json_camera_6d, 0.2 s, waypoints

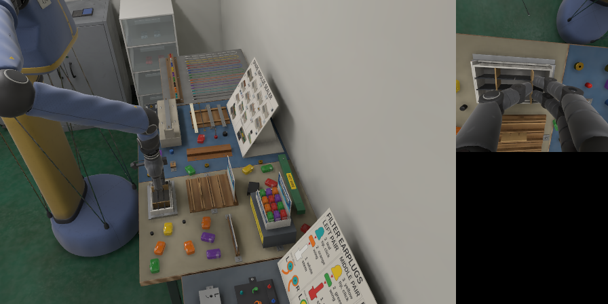R -278 134 1559, 1 68 73, -19 -72 67, 0, tips 0 -10 176, 15 9 177, -15 9 177. Base. Camera 1188, -3 -74 -67
{"arm": {"position": [-0.278, 0.134, 1.559], "rotation": [-0.981, 0.149, -0.121, -0.191, -0.715, 0.672], "gripper": 0.000, "thumb": [0.000, -0.010, 0.176], "index": [0.015, 0.009, 0.177], "middle": [-0.015, 0.009, 0.177]}, "base": [0.000, 0.000, 0.000]}

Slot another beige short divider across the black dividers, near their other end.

{"arm": {"position": [-0.279, 0.136, 1.561], "rotation": [-0.983, 0.139, -0.116, -0.181, -0.712, 0.679], "gripper": 0.000, "thumb": [0.000, 0.014, 0.162], "index": [0.015, -0.009, 0.169], "middle": [-0.015, -0.009, 0.169]}, "base": [0.000, 0.000, -0.001]}
